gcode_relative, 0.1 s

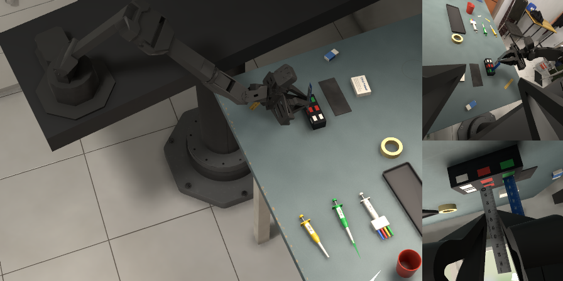R 416 50 86, 18 86 -47, -98 21 1, 14. L 274 297 289, 61 -62 -49, -57 -78 27, 66. Camera 1294 -618 1630, -49 21 -85, 47 88 -5

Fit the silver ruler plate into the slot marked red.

T1 G91 G1 X0.0 Y0.5 Z0.1 A0.0 B0.0 C0.0 S3.8
